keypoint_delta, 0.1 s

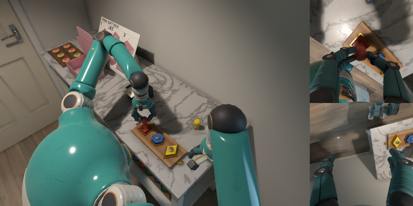R 127 561 254, 0 100 0, -52 0 85, 126, tips 0 -75 146, 12 74 147, -12 74 147. L -90 738 608, 0 100 -1, 99 0 -14, 20, tips 0 19 145, 12 -19 146, -12 -19 146. Base. Camera 1702, -4 72 69, 100 6 0

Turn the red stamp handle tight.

R500500500i500500500m500500500 L499503500481500491519500509t500469483i500524490m500526489 B500500500
